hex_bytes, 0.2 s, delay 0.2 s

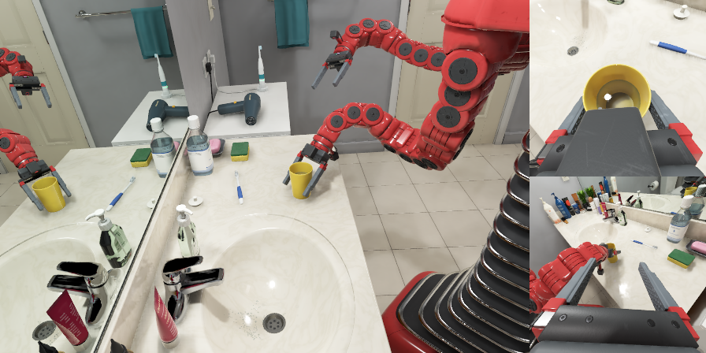R 169 455 1213, -52 43 -74, -70 29 66, 80. L 44 681 941, -57 67 -47, -64 0 77, 80. Camera 1543, -5 56 83, 100 8 0

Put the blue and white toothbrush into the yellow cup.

8008008008008008000008BE7FD6C6800800800000
